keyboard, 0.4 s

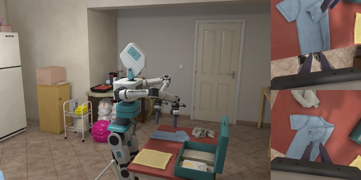R 362 779 2070, 1 100 0, 2 0 -100, 30. L 207 785 2197, -9 96 -27, -28 -29 -92, 32. Base. Camera 895, 0 21 98, 100 0 0

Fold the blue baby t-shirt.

R> a16 r34 s20 e6 L> d11 r31 w25 i5 q1 l2
